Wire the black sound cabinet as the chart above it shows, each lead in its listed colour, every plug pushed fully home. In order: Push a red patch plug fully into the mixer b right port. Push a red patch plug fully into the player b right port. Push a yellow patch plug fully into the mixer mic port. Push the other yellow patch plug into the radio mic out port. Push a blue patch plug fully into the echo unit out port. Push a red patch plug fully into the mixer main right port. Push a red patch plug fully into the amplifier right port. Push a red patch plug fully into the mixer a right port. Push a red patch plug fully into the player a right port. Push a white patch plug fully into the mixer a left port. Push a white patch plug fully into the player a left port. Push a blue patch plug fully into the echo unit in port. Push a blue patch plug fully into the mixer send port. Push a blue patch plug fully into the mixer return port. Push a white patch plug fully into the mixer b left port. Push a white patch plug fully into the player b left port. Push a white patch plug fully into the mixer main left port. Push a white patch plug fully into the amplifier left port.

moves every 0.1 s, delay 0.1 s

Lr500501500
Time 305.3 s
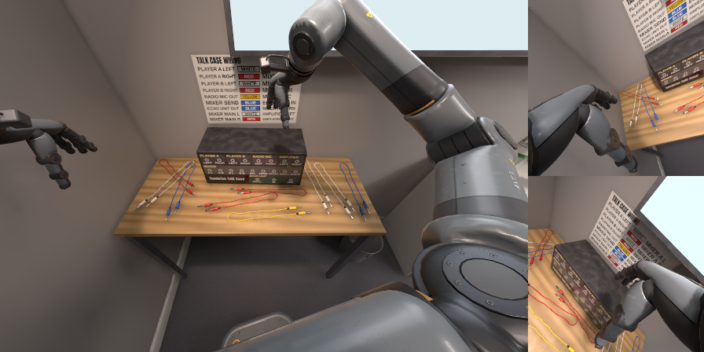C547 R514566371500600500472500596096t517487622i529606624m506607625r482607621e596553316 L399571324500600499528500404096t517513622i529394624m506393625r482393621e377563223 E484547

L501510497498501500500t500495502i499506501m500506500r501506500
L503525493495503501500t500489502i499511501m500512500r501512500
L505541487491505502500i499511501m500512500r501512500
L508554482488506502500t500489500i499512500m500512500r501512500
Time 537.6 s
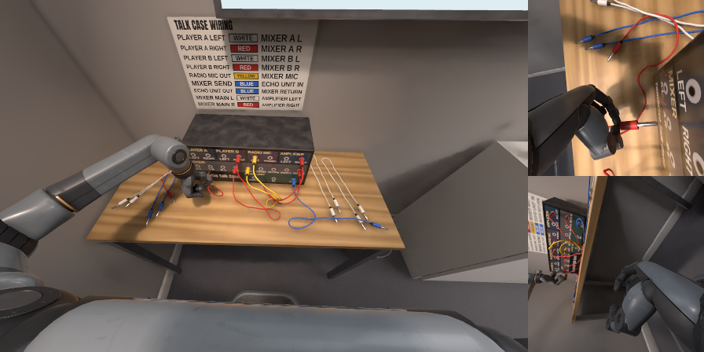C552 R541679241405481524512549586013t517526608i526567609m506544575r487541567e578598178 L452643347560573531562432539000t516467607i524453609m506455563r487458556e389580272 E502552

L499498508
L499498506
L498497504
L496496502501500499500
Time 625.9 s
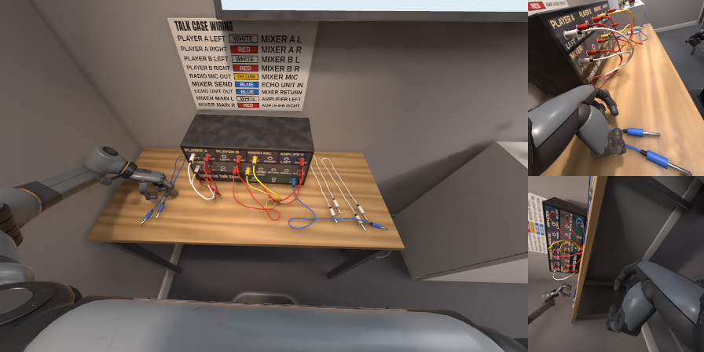C552 R541680241405481524512549586013t517526608i526567609m506544575r487541567e578598178 L403656342510593465410493456012t517473608i526434609m506456575r487460567e387573275 E502552

L500505497
L501505497
L501505498
L501505498499501500500
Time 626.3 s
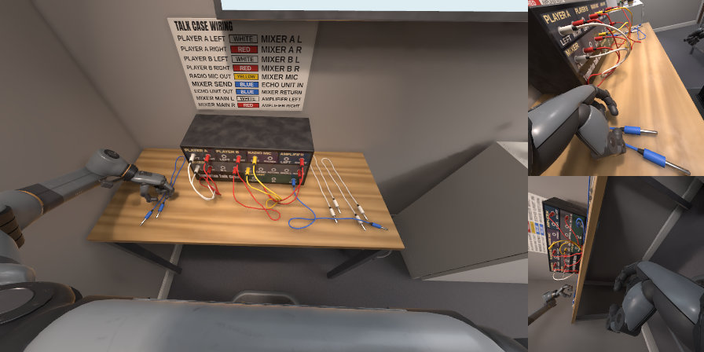C552 R541680241405481524512549586013t517526608i526567609m506544575r487541567e578598178 L403658340510593464410493457012t517473608i526434609m506456575r487460567e387573275 E502552

L500505498
L500505498
L500506498
L501506498
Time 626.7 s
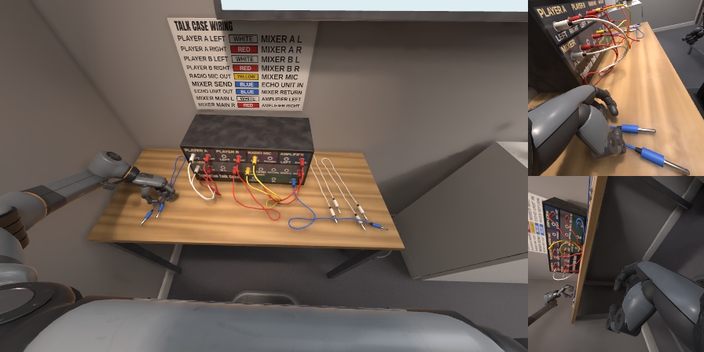C552 R541680241405481524512549586013t517526608i526567609m506544575r487541567e578598178 L403660339509593463410492458012t517473608i526434609m506456575r487460567e388575275 E502552

L501506498
L500505499
L500505500
L500506500
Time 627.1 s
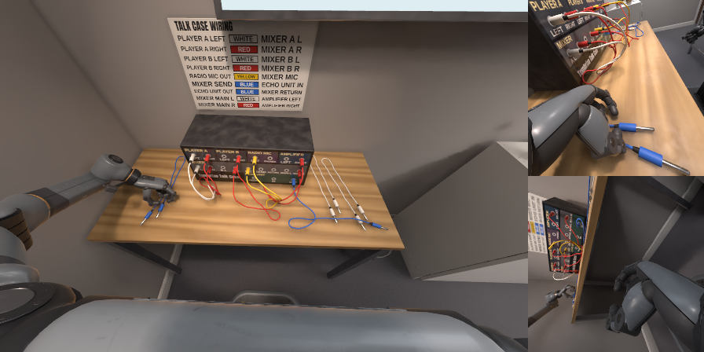C552 R541680241405481524512549586013t517526608i526567609m506544575r487541567e578598178 L403663339509593464410492458012t517473608i526434609m506456575r487460567e389576275 E502552

L500506500
L500506500
L500506500
L500500499
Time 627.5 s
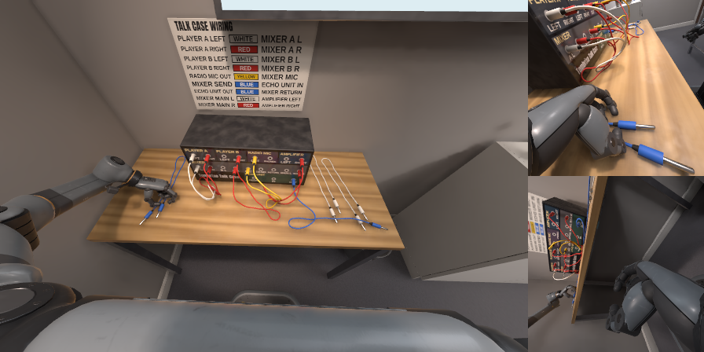C552 R541680241405481524512549586013t517526608i526567609m506544575r487541567e578598178 L403665339509593464410493458012t518474607i526434609m506456575r487460567e390578276 E502552

hold
L499500500
hold
hold
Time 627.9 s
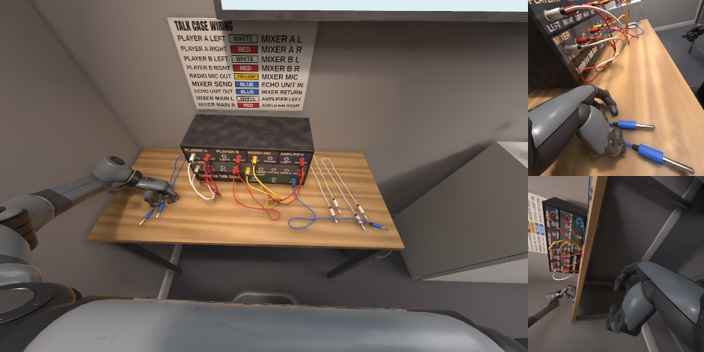C552 R541679241405481524512549586013t517526608i526567609m506544575r487541567e578598178 L403665339509593463410492458012t518473607i526434609m506456575r487460567e389577275 E502552

hold
Lt499500501
Lt500498500i500503500
Lt500496500i500505500
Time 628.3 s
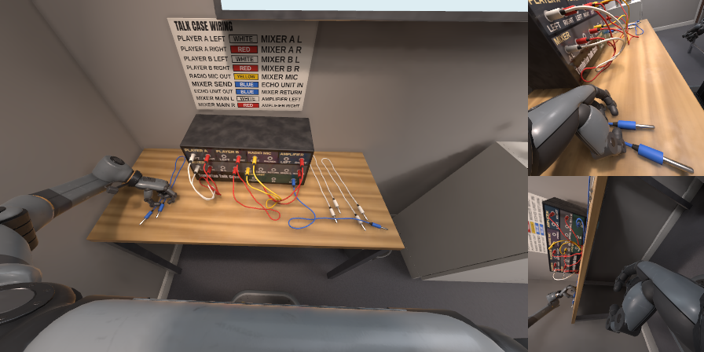C552 R541679241405481524512549586013t517526608i526567609m506544575r487541567e578598178 L403665339509593463410492458012t518473607i526434609m506456575r487460567e389577275 E502552

Lt500496500
Li500505500
Lt500497500i500505500
Li500505500
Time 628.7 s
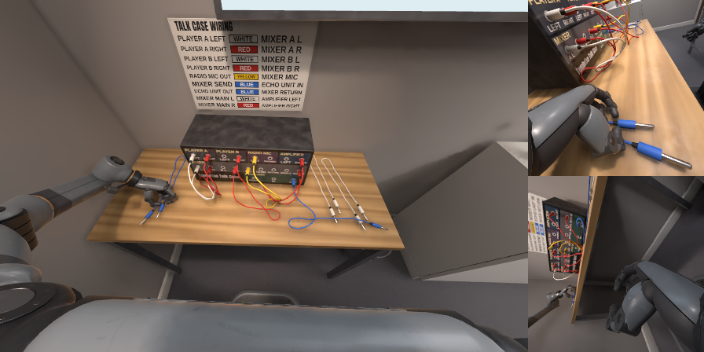C552 R541680241405481524512549586013t517526608i526567609m506544575r487541567e578598178 L403665339509593464410492458006t518470608i525439609m506456575r487460567e389577276 E502552

Lt499497500i499505500
Lt499497500i499505500
Lt499496500i499505500
L500501500t500497498i500503498
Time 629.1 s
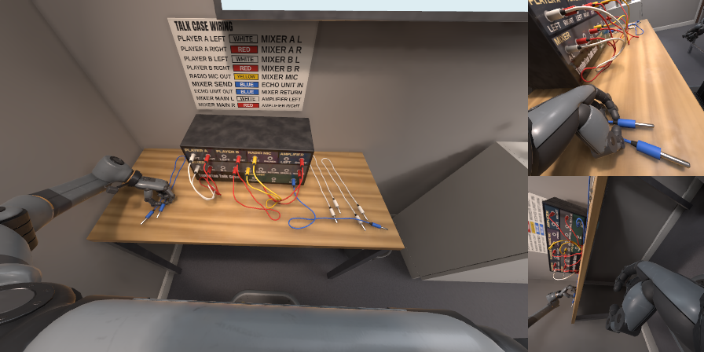C552 R541680241405481524512549586013t517526608i526567609m506544575r487541567e578598178 L403664339509593464410492458001t518468608i525445609m506456575r487460567e389577276 E502552

L500502500t501492496i500507495m500500497r500500498
Lt502488494i499511493r500500497
Lt501492497i499508496m500500497
Lt501492497m500500497r500500497
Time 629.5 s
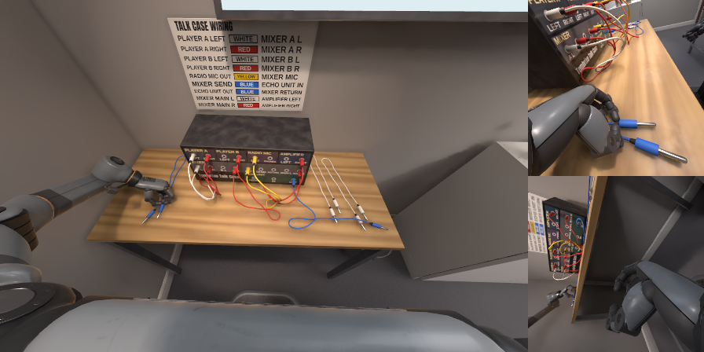C552 R541680241405481524512549586013t517526608i526567609m506544575r487541567e578598178 L403665339509593464410492458000t517465606i524448607m506456573r487460565e389577275 E502552

Lt501490496i499508495m500500497r500500497
L500501500t501489495i499509494m500500497
Lt502489495m500500497r500500497
Lm500500497
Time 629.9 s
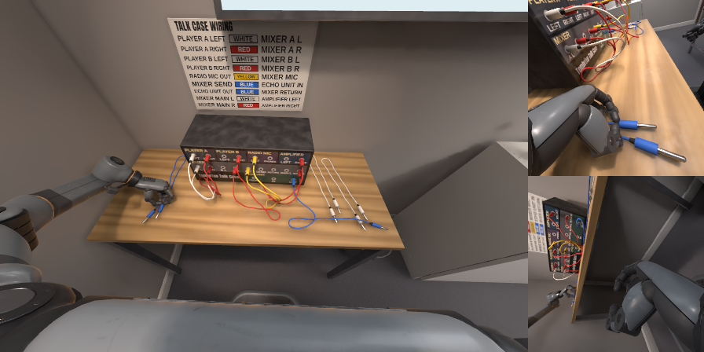C552 R541680241405481524512549586013t517526608i526567609m506544575r487541567e578598178 L403665339509593464410492458000t517464606i524449608m506456569r487460561e389577276 E502552

L500502500m500500497r500499497
Lm500500497
hold
Lm500499498r500499498
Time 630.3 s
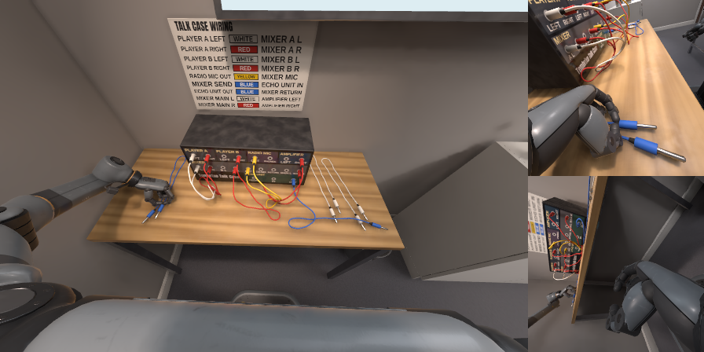C552 R541680241405480524512549586013t517526608i526567609m506544575r487541567e577598179 L403665339509593464410492458000t517464606i524449608m506456565r487459558e389577276 E502552

L500501500
hold
hold
L500487500
L500472500
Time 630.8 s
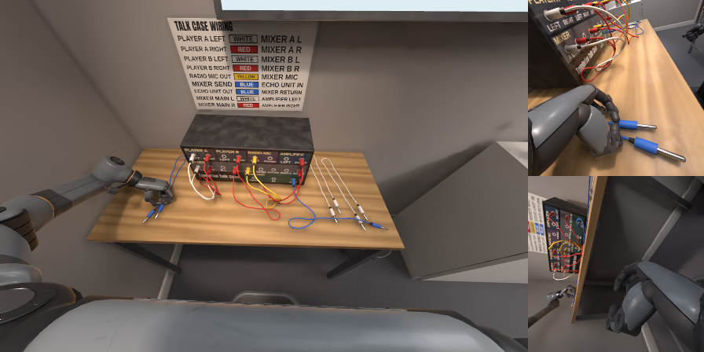C552 R541680241405480524512549586013t517526608i526567609m506544575r487541567e578598178 L403665339509593464410492458000t517464606i524449608m506455564r487458556e389577276 E502552

L500458502t502491496i499509495r500499500
L500450504t502494498i500506497
L500444506t502495499i500505498
L500441507t502493498i500506497
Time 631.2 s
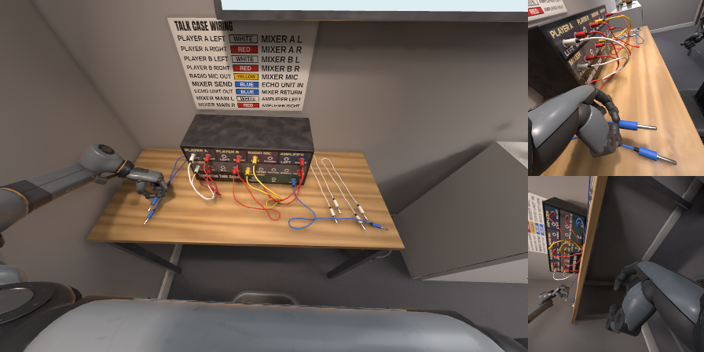C552 R541679241405480524512549586013t517526608i526567609m506544575r487541567e578598178 L403646340509593464410492458000t516464607i524449608m506455564r486457556e384564271 E502552

L499441507t502492497i499507496
L499441507t502490496i499509495
L501441507t502489495i499510494
L505442506t503488494i499511493
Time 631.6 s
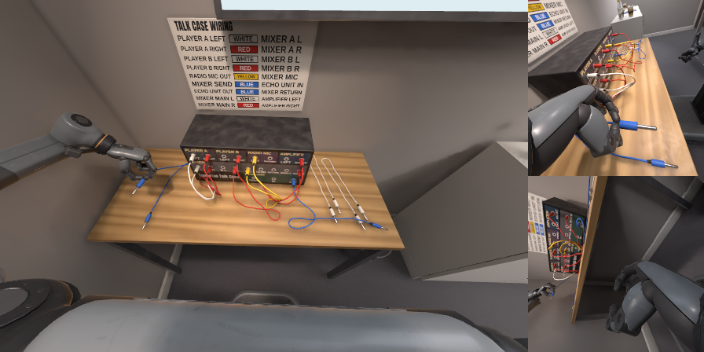C552 R541679241405480524512549586013t517526608i526567609m506544575r487541567e578598178 L403623343509593464410492458000t516464607i524449609m506455564r486457556e382556270 E502552

L509443504500500502500t503490495i499509494
L515444501500500505500t503489495i499510494
L524447496500500507500i499510493
L531450492500501508500t503488494i499511492
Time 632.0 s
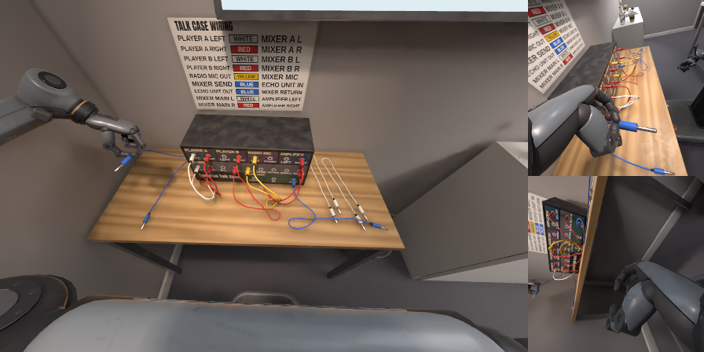C552 R541679241405481524512549586013t517526608i526567609m506544575r487541567e578598178 L407596344504593464410487458000t516463607i524450609m506455564r486457556e382544268 E502552

L535459489500507509500
L537469487501514508500i499511493
L538477486501520507500t503492497i499508495
L536482486501523506500t503495498i500505497m500500502r500501502
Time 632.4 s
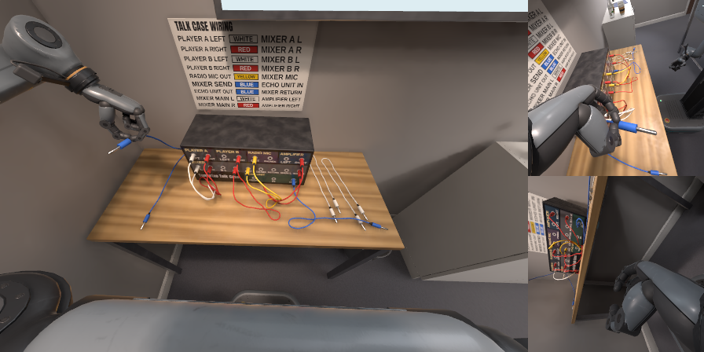C552 R541680241405480524512549586013t517526608i526567609m506544575r487541567e578598179 L420580340489593466408477467000t515463607i524450609m506455564r486457556e383540268 E502552

L537485486502524506500t503496498m500501503r500501503
L539488486502525506500t503496498m500501504r500501504
L540491487503524506500
L540495487504524505500m500500501r500500501
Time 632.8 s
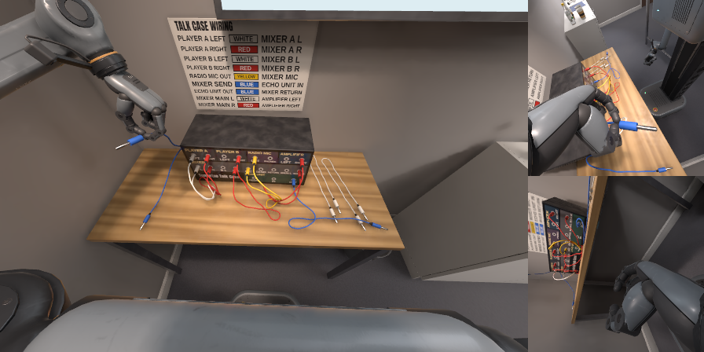C552 R541679241405481524512549586013t517526608i526567609m506544575r487541567e578598178 L435574334470592476405469500000t515464608i524450609m506456566r487458559e386540276 E502552

L540498488504524505500e514499523
L540501488504524505500t502494498m500500499r500500499e517499525
L540504489504524505500m500499498r500500498
L540508490505524504500i499506496
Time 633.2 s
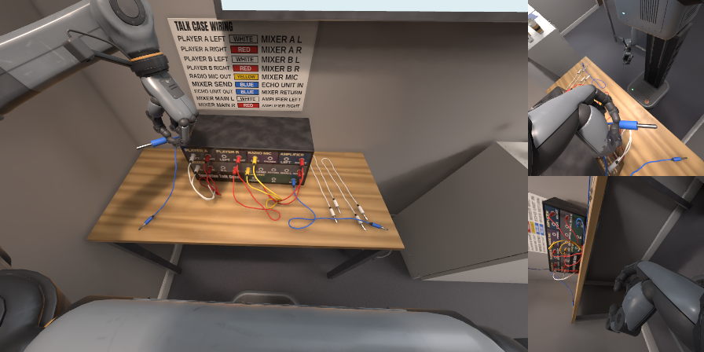C552 R541680241405481524512549586013t517526608i526567609m506544575r487541567e578598178 L452572330457590495414460531000t516464608i524450609m506456567r487458560e392540286 E502552

L540510491505524503500t502495498i499505497
L539513492505524503500
L537515492506524503500m500501502r500500501
L536516493507524502500r500500502
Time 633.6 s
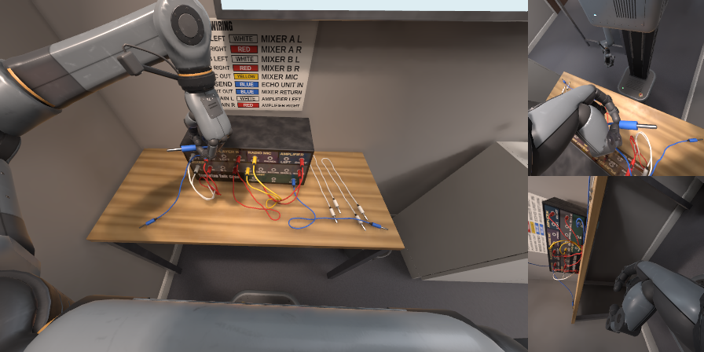C552 R541679241405481524512549586013t517526608i526567609m506544575r487541567e578598178 L471577326454586521435451559000t516463608i524449609m506455566r487458558e405542300 E502552

L536518494507524502500m500501503r500501503
L535520495506524501500
L534520496506524500500m500500502
L533521496507524500500r500500501
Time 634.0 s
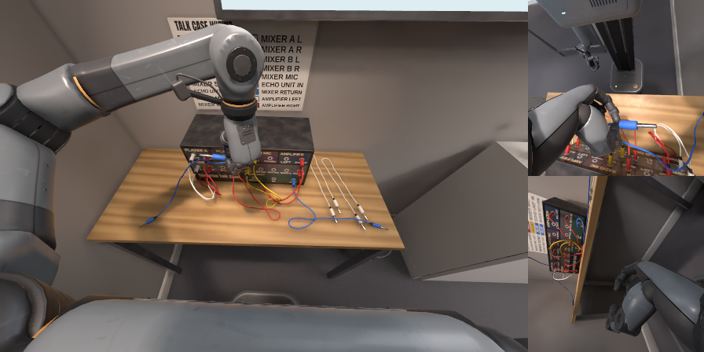C552 R541679241405481524512549586013t517526608i526567609m506544575r487541567e578598178 L485584325462582542458444571000t516463608i524449609m506456568r487459561e413544307 E502552

L533523498507524499500
L531524499507524499500
L528526502507524498500
L525529505506525497500
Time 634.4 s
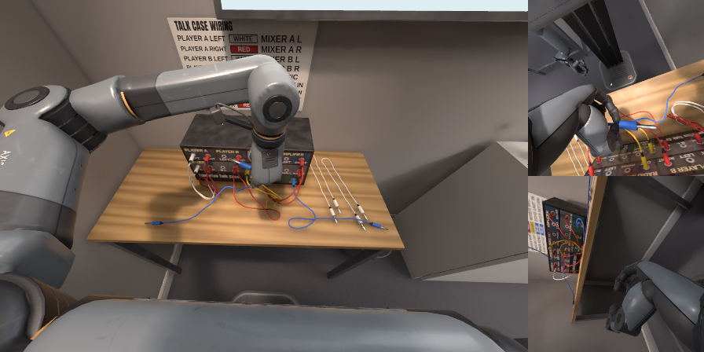C552 R541679241405481524512549586013t517526608i526567609m506544575r487541567e577598178 L500594325481577561484436576000t516463608i524449609m506456570r487459562e424547312 E502552

L519532509506525497500
L514534511506524497500
L510537512504525498500
L508539512502525499500
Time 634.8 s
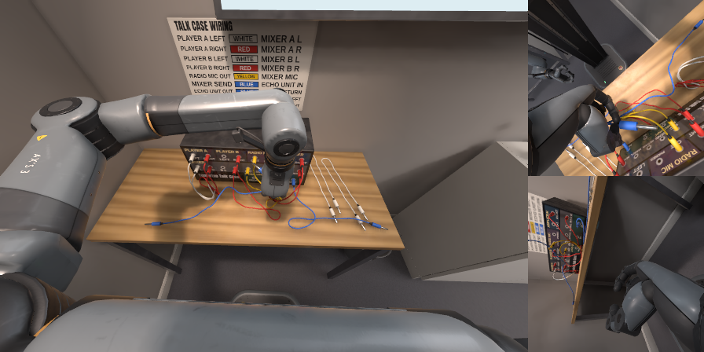C552 R541679241405481524512549586013t517526608i526567609m506544575r487541567e578598178 L511609329512571570512429570000t516464608i524449609m506456570r487459562e427554313 E502552

L505540511501525500500
L503541509501525500500
L500541507501525500500
L498542506501526500500
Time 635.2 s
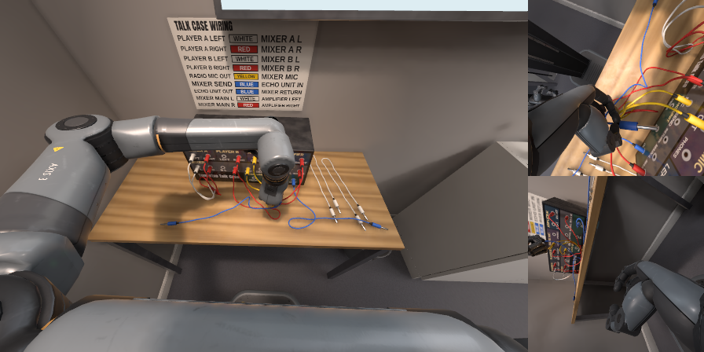C552 R541679241405481524512549586013t517526608i526567609m506544575r487541567e577598178 L514624333534569564534428561000t516464608i524449609m506456570r487459562e425559312 E502552

L497541507501525500500t503494497i500506496m500500499r500500499
L498540507501523500500
L499538508501518501500t503492496i500507495m500500498r500500498
L499536508501512501500
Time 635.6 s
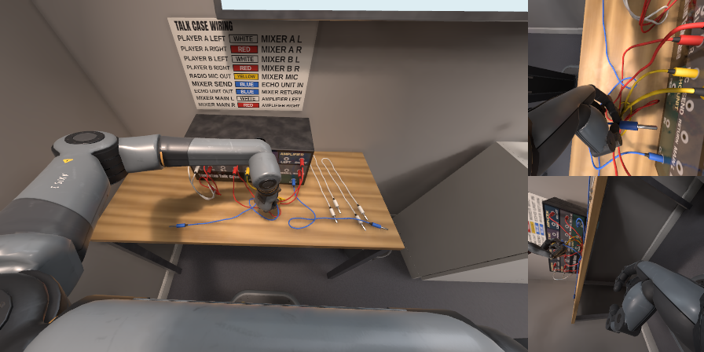C552 R541679241405481524512549586013t517526608i526567609m506544575r487541567e578598178 L514642335555569548553427543000t516464608i524449609m506456569r487459561e423566310 E502552

L499531508t503491496i500508495m500500498r500499498
L500524507
L500514503m500499498r500499498
Lm500499498
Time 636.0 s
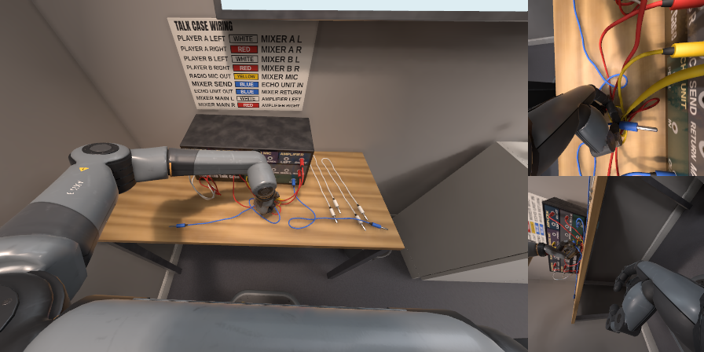C552 R541679241405481524512549586013t517526608i526567609m506544575r487541567e578598178 L514655339559569543558427537000t516463608i524450609m506456567r487458559e425572309 E502552

L500501500t503494498i500505497
Lt503495498i500504497m500500501r500500501
Lm500501503r500501503
Lm500501504
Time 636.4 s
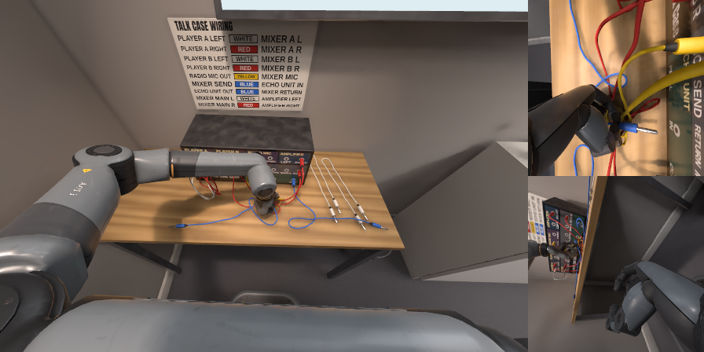C552 R541679241405481524512549586013t517526608i526567609m506544575r487541567e578598178 L514657339559569543558427537000t515464608i524450609m506455566r487458559e425573309 E502552

hold
hold
Lt503493497i500506496
hold
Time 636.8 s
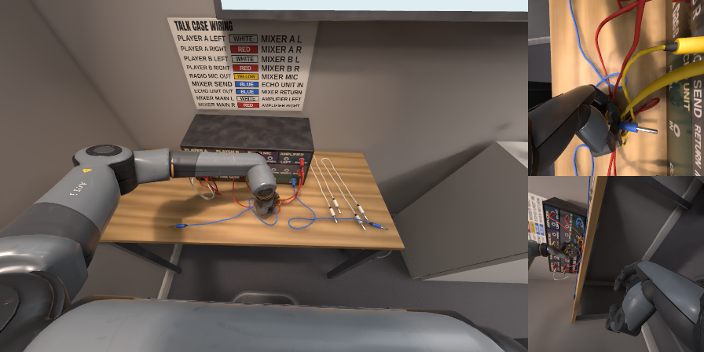C552 R541679241405481524512549586013t517526608i526567609m506544575r487541567e578598178 L514657339559569543558427537000t515464608i524450609m506456569r487459561e425573309 E502552

Lt503492497i500507496m500500499r500500499
hold
Lt503491496i499508495m500500498
hold
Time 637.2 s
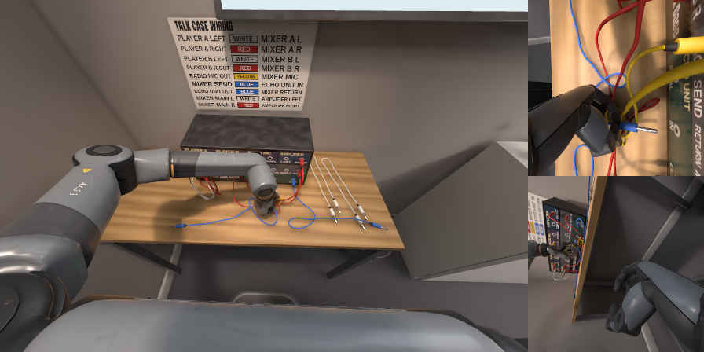C552 R541679241405481524512549586013t517526608i526567609m506544575r487541567e578598178 L514657339559569543558427537000t515464608i524450609m506456569r487459560e425573309 E502552

L500500501t503495498i500505497
L502502505497499499500
L503503509494497499500m500500502r500500501
L504504510494496499500
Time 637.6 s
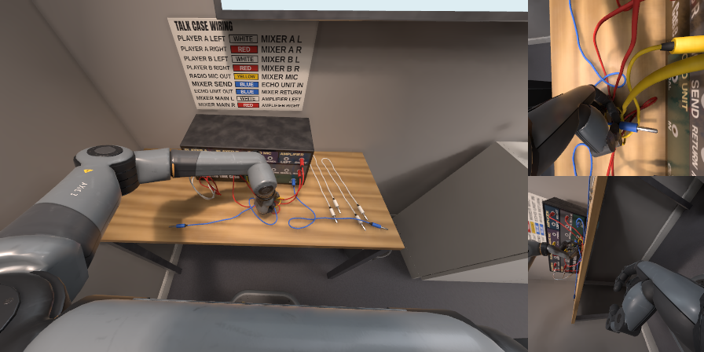C552 R541679241405481524512549586013t517526608i526567609m506544575r487541567e578598178 L514657340559569542557428540000t515464608i524450609m506456567r487459560e425573309 E502552

L504504510495497499500r500500502
L503502511m500500501
L502501510
L501500509
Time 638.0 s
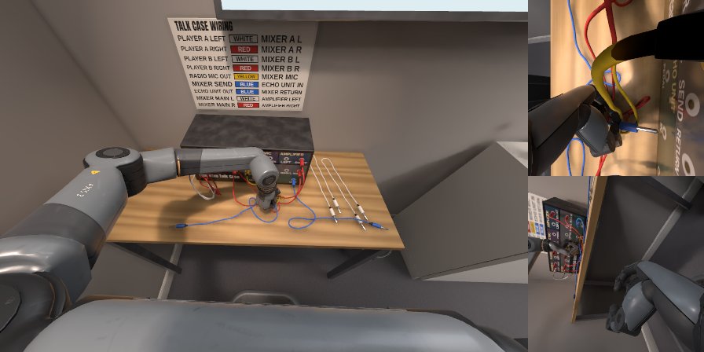C552 R541679241405481524512549586013t517526608i526567609m506544575r487541567e578598178 L516658345558572539555430546000t515464608i524450609m506456569r487459562e428575309 E502552

L500500508500499500500
L500498505503495500500
L500495503506491500500e502492503
L500494501507489501500
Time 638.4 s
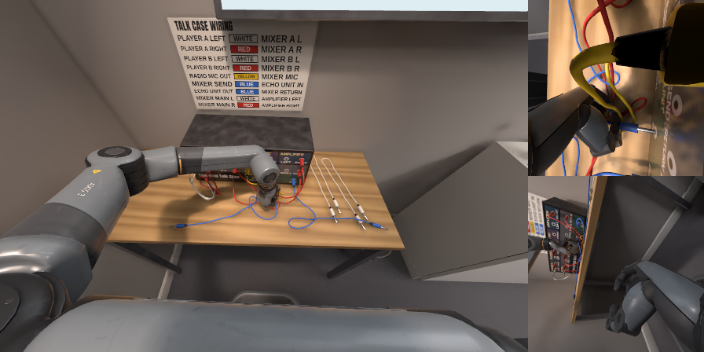C552 R541679241405481524512549586013t517526608i526567609m506544575r487541567e578598178 L516657347555571544553429547000t515464608i524450609m506456570r487459562e429575310 E502552

L499494501506489502500t503493497i500506496m500500499r500500499
L499497500504493501500m500500497r500500497
hold
Lm500500497
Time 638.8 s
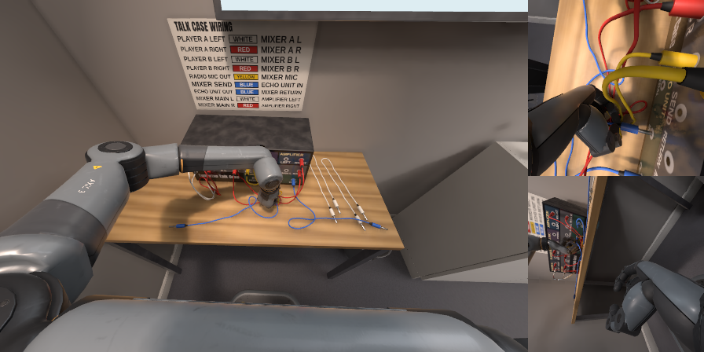C552 R541680241405480524512549586013t517526608i526567609m506544575r487541567e577598179 L515656348548568555548427548000t515464608i524450609m506456568r487459560e430572311 E502552

Lm500500497r500499498
hold
hold
L500500505m500499499r500499498
